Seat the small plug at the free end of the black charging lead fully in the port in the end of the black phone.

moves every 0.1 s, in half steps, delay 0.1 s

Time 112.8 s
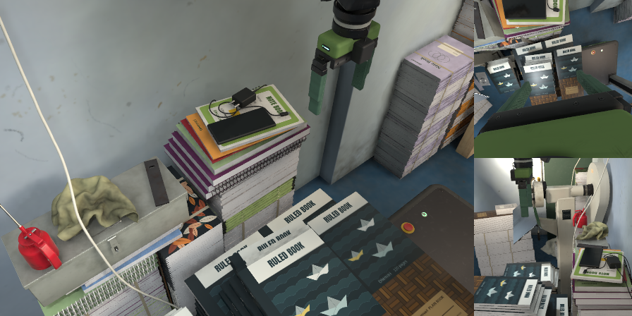C548 R547636414500600500580500561110e572569419

hold
R495500511500492500500
R488500530500480500500
R477500559500460500500
R465500589500440500500
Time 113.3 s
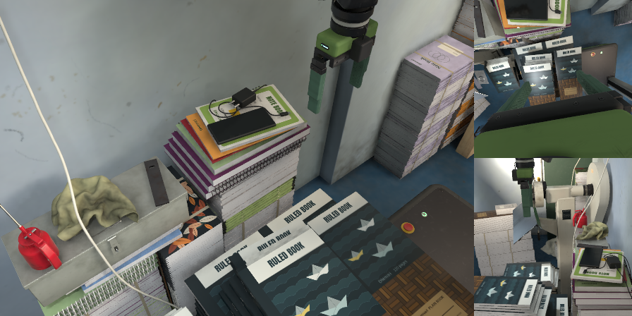C548 R546636416500600500576500565110e571569420

R456500610500426500500
R452500620500418500500
R451500624500414500500
R449500626501412501500
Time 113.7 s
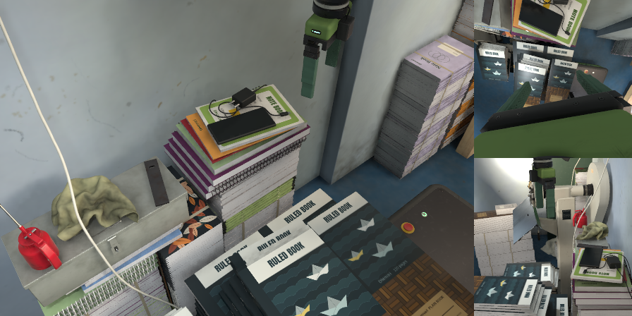C548 R539636434500600499542501591110e564569436

R449500626501412501500
R449500626501412501500
R455500614501420501500
R463500597503434500500
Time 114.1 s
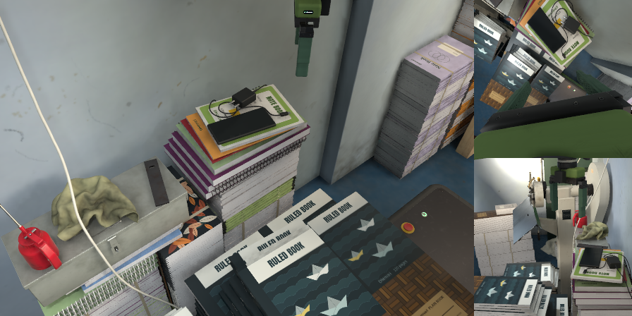C548 R532636450500600499502501600110e558569448

R472500573503452500500
R480500550503466500500
R488500530501478501500
R493500516
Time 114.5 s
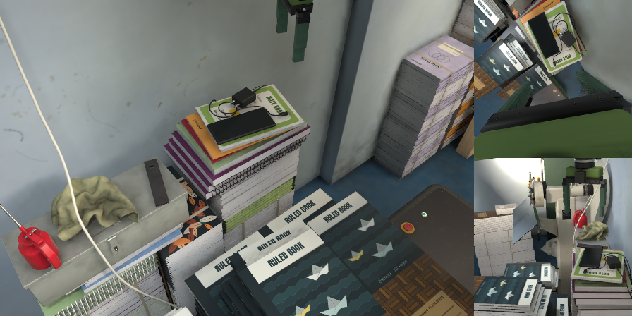C548 R528636462500600500476500597110e553569458

R497500509
hold
hold
hold
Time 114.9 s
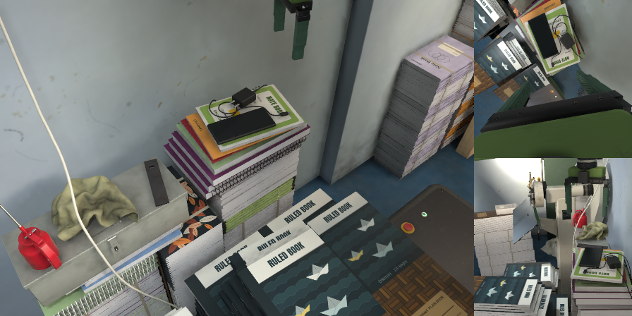C548 R527636463500600500472500596110e552569460

hold
R500502500
R500512500e497512500
R500524500e497524500
R500540500e497540500
R500554500e499550501
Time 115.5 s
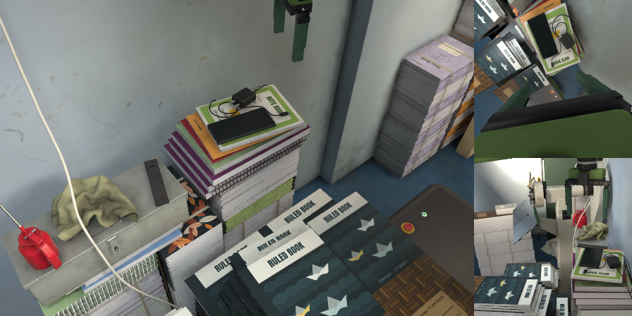C548 R527639463500600500472500596110e552572460

R500568500e497560500
R500578500e499562501
R500576500e497564500
R500578500e497564500
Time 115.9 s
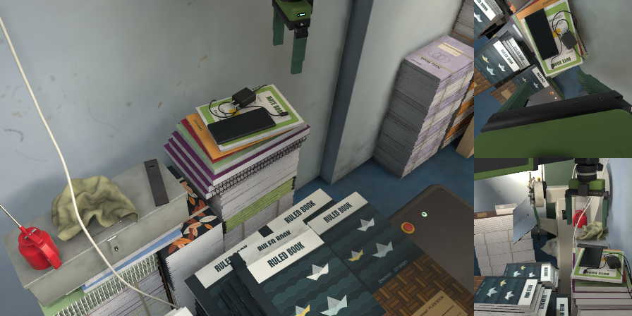C548 R527647463500600500472500596110e552579460

R500576500e497564500
R500578500e497564500
R500578500e499564501
R500576500e499564501
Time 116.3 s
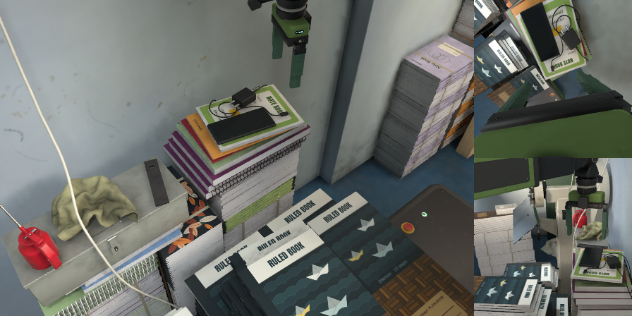C548 R527657463500600500472500596110e552589460

R500578500e499564501
R500578500e499564501
R500576500e499564501
R500576500e499564501
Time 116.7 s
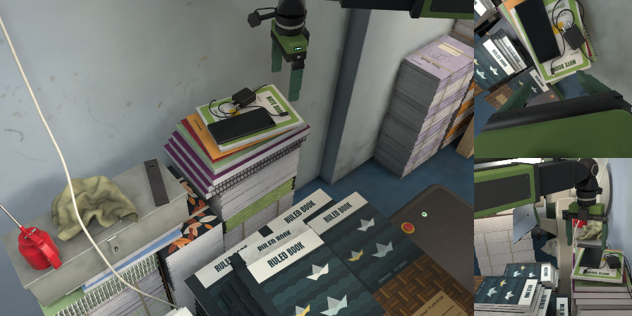C548 R527668463500600500472500596110e552601460

R500576500e497564500
R500576500e497564500
R499568501e497564500
R499558501e499558501
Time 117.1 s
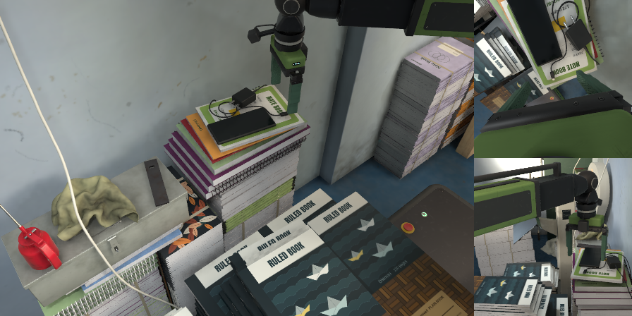C548 R527677463500600500472500596110e552609460

R499542501e499542501
R500522500
hold
hold
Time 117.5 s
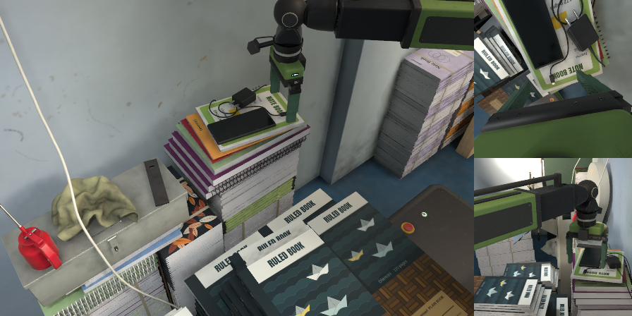C548 R527683463500600500472500596110e552616460

hold
R500500497500500500460
R500500494500502500460
R500500494500502500460
R498500496500502500460
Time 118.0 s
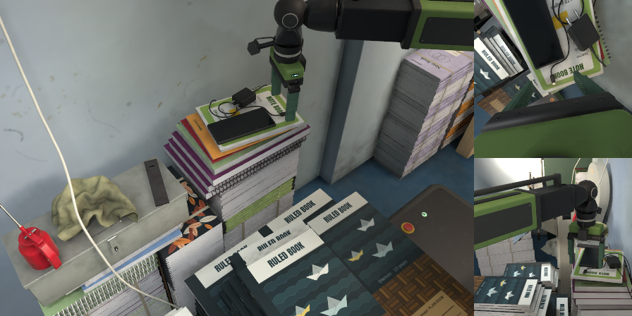C548 R527683463500600500473500596089e552616460

R499500499500500500460
R500500500500500500460
R500500500500500500469
hold
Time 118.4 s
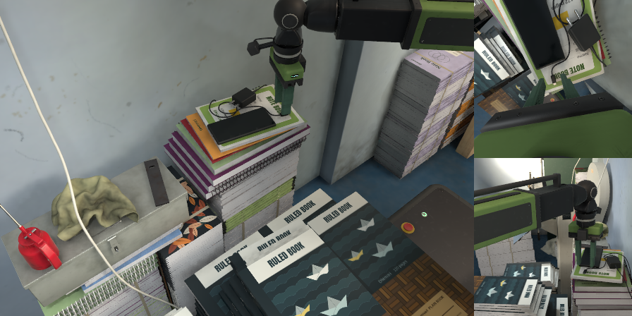C548 R527683462500600500473500596031e552616459

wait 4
R500504500
R500516500e499518501
R500532500e499534501
R500544500e499544501
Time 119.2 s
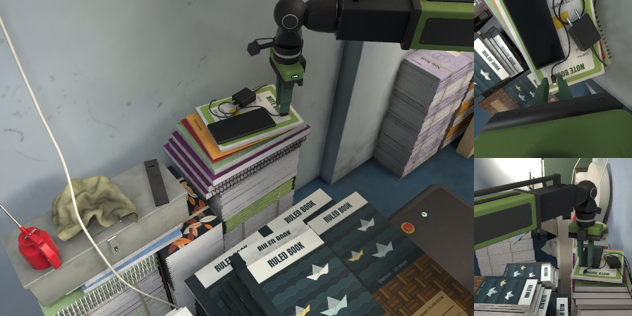C548 R527684462500600500473500596022e552617459

R500542500e499542501
hold
hold
hold
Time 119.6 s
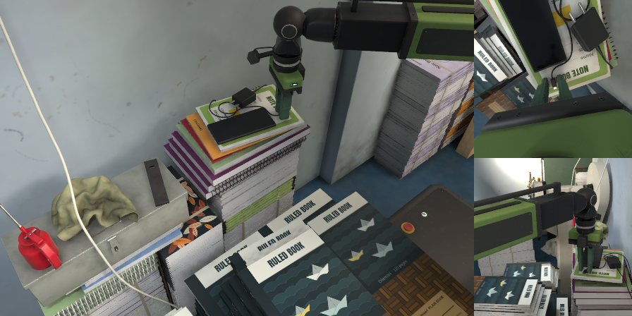C548 R527690462500600500473500596022e552623459

hold
R500500500500500500478
hold
hold
hold
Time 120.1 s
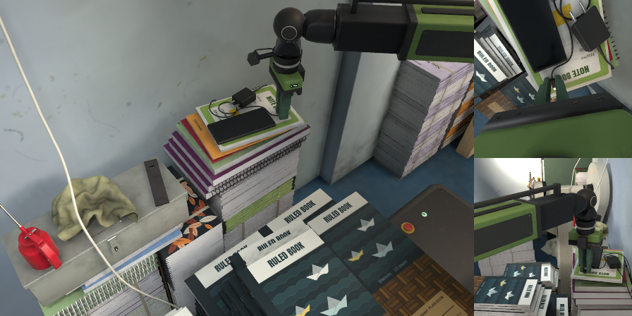C548 R527690462500600500473500596011e552623459

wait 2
R500498500
R500486500e499486501
R500470500e499470501
R500456500e499456501
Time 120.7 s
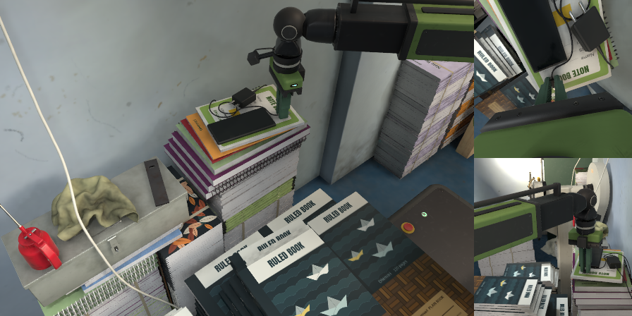C548 R527690462500600500473500596010e552623459

R500452500e499452501
R499462501e499462501
hold
hold
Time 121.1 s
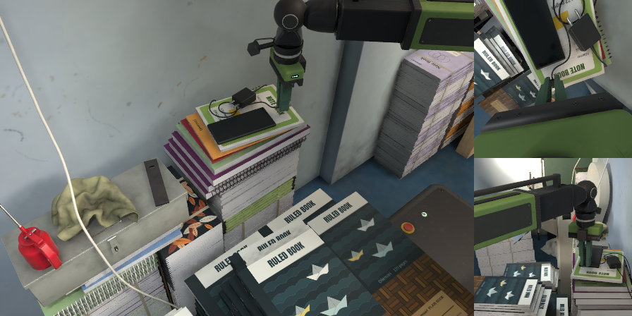C548 R527683462500600500473500596010e552617459

hold
hold
R474498489500498500500
R446498476500496500500
R401500458500492500500
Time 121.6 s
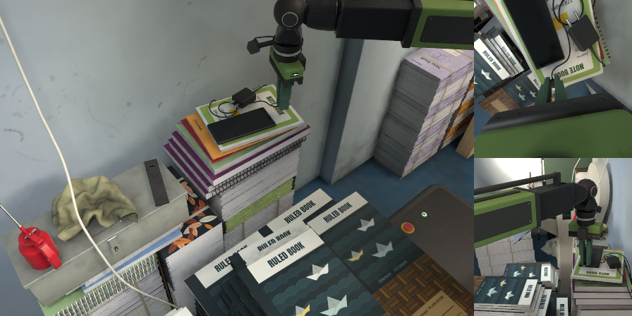C548 R526682462500600500473500596010e549615458

R367500445500490500500
R343500436500488500500
R331500430499486501500
R327500429499486501500
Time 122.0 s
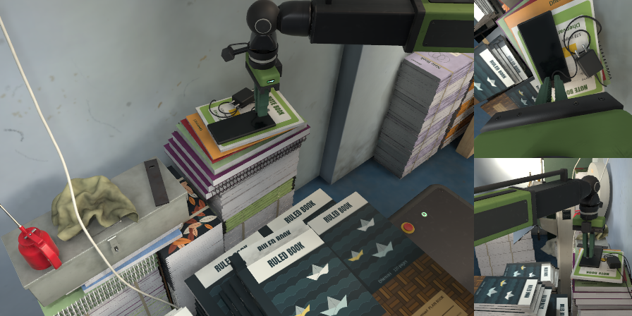C548 R506682454501600500468500595010e528615451

R331500430499486501500
R353500440499488501500
R381500450500490503500
R416500464
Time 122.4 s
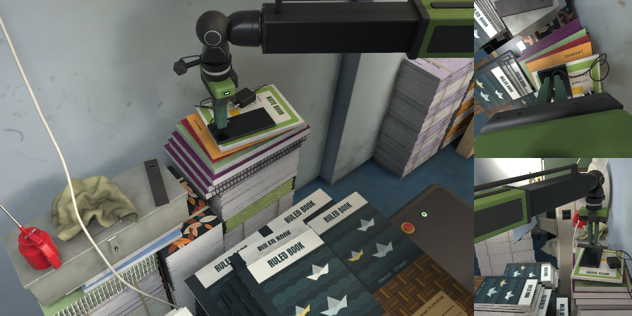C548 R484682444501600500462500592010e508615444

R443500476500496503500
R466500487
hold
hold
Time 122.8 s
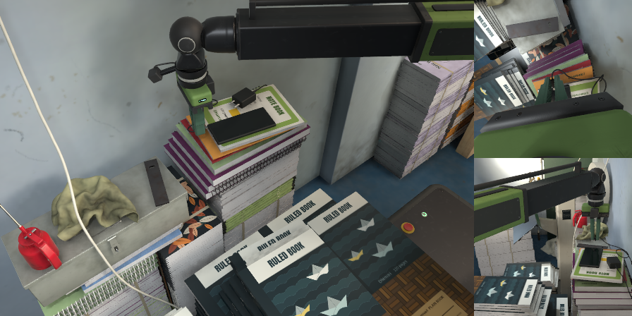C548 R473682440500600500459500591010e497615440

hold
hold
hold
hold
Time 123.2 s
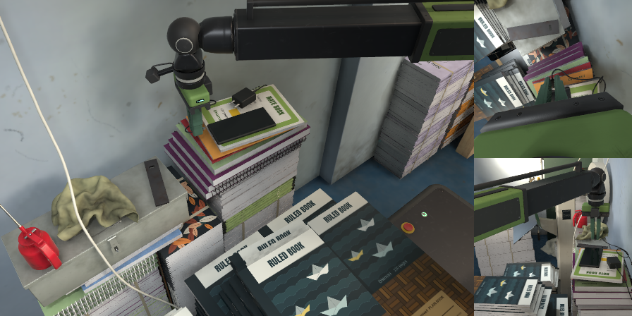C548 R472682439500600500459500591010e497615440

hold
hold
hold
R500502500
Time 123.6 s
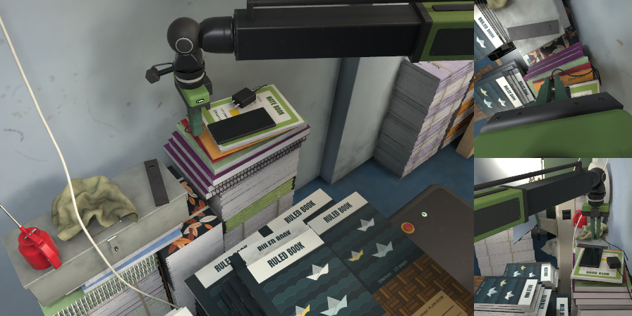C548 R472682439500600500459500591010e497615440

R500510500e499510501
R500526500e499526501
R500542500e499542501
R500548500e499548501
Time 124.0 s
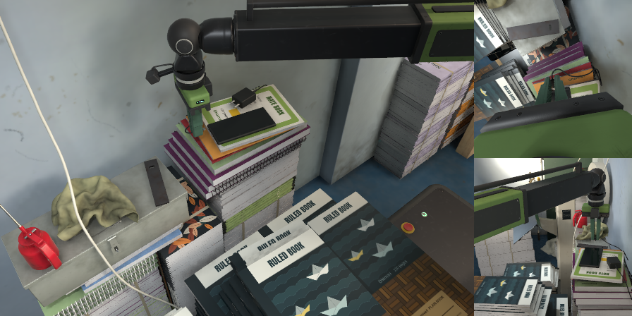C548 R472684439500600500459500591010e497618440

R500540500e499540501
hold
R500510500
hold
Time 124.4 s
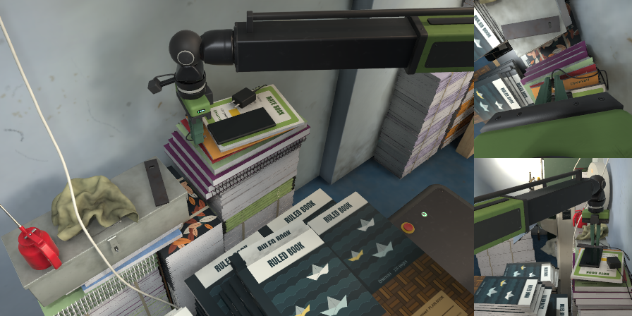C548 R472690439500600500459500591010e497623440

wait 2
R506500503
R510500504
R510500504
hold
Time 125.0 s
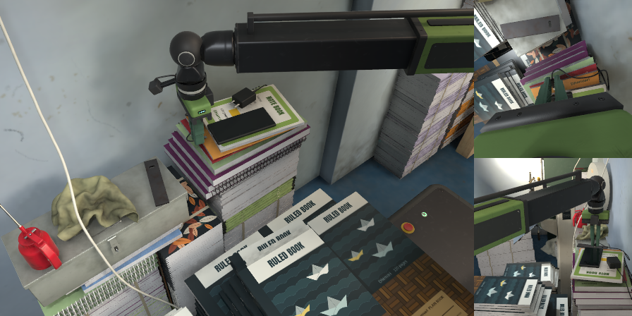C548 R473690440500600500459500591010e498623440

hold
hold
hold
R511500505
R523500511
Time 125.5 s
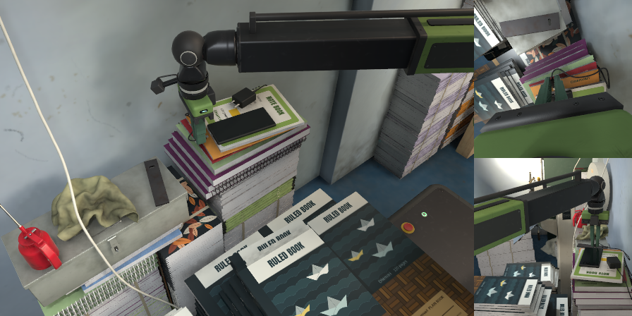C548 R474690440500600500459500591010e499623440

R533500515
R534500516
R524500512
R514500508
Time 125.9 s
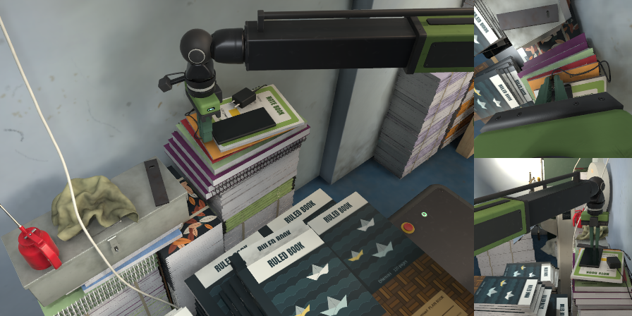C548 R478690442499600500459500591010e503623442

R506500503
R500500500
R496500499
hold
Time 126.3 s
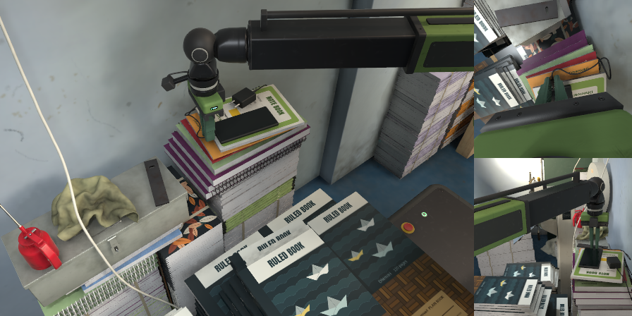C548 R479690442500600500459500591010e504623442

R496500499
hold
hold
hold
R500500500500498500521
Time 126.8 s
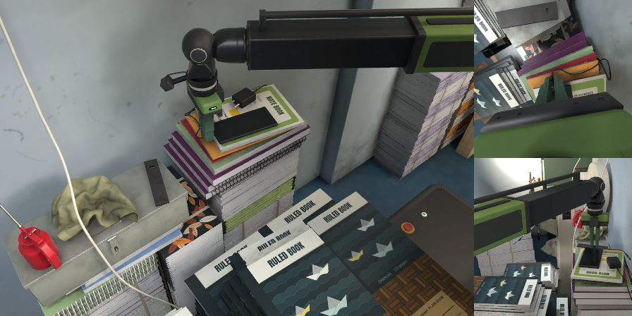C548 R478690442500600500459500591010e504623442

hold
hold
hold
hold
hold
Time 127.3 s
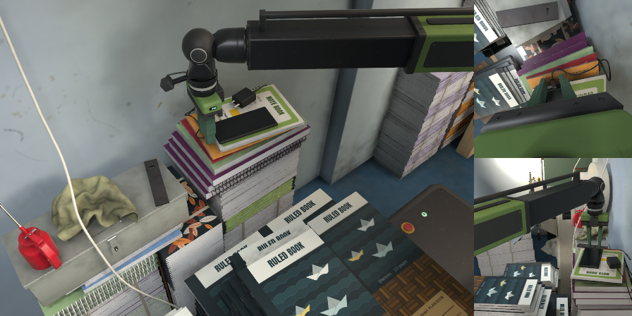C548 R478690442500600500458500591031e504623442

R500496500
R500484500e497484500
R500464500e497466500
R500444500e497450500
R500428500e497440500
R500422500e497436500
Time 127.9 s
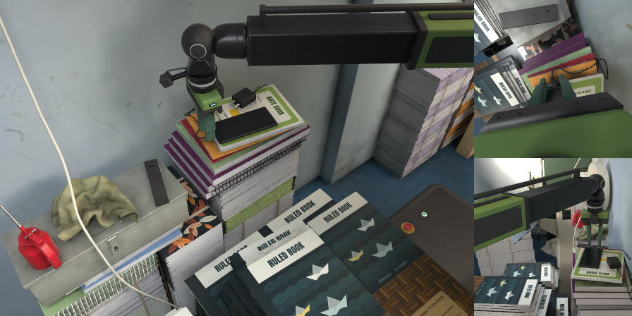C548 R478686442500600500458500591031e504619442

R500424500e497436500
R500434500e497436500
R500450500e497450500
hold
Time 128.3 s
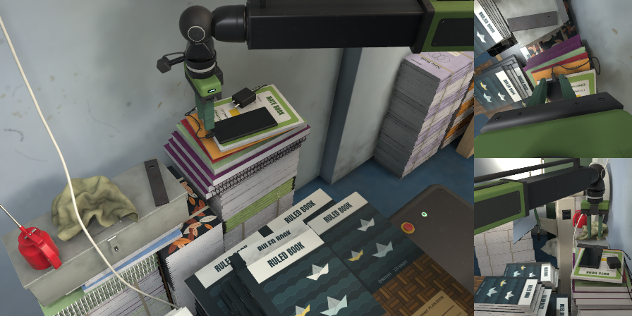C548 R478676442500600500458500591031e504609442

hold
hold
hold
hold
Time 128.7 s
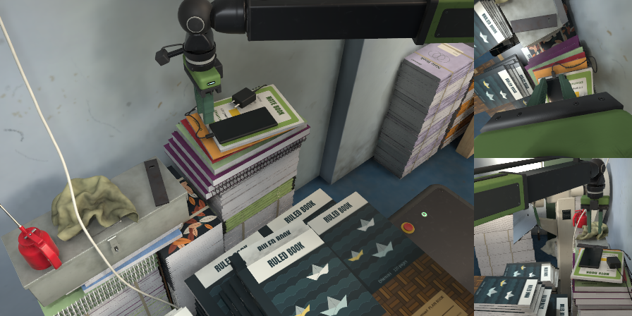C548 R478673442500600500458500591031e504606442

hold
hold
hold
hold
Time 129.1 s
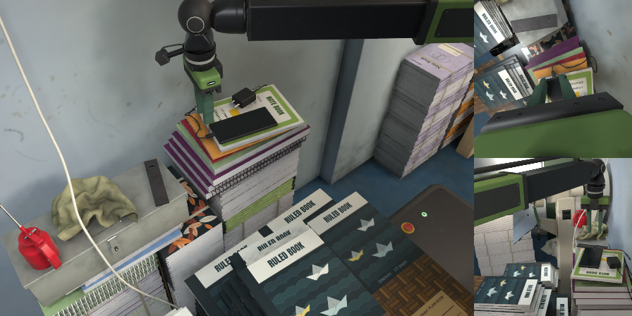C548 R478673442500600500458500591031e504606442

hold
hold
hold
hold
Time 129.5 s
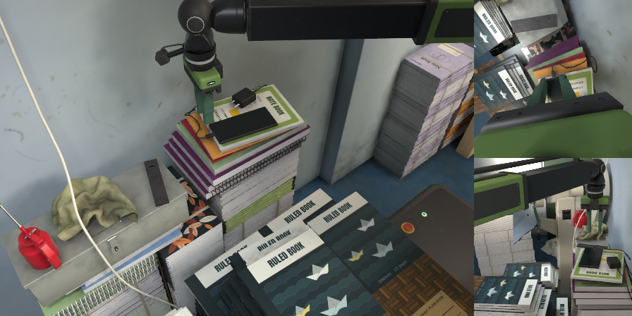C548 R478673442500600500458500591031e504606442

done
